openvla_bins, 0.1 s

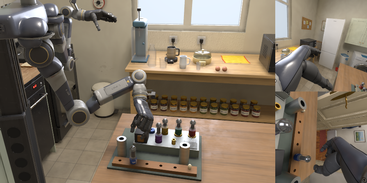R 0 174 1126, -42 91 3, 64 32 -70, 31, tips 15 15 124, 15 78 126, 7 44 74, -10 40 66, -22 39 60. L -171 -379 1500, 68 69 -23, -72 60 -35, 96, tips 15 12 123, 21 -106 124, 4 -106 125, -13 -107 122, -28 -104 102. Base. Camera 797, -2 -91 -42

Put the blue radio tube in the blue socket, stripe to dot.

125 137 129 128 135 132 83 128 128 128 128 128 128 128 128 128 128 128 128 128 128 128 128 128 128 128 128 128 255 128 128 128 128 128 128 128 128 128 128 128 128 128 128 128 128 128 128
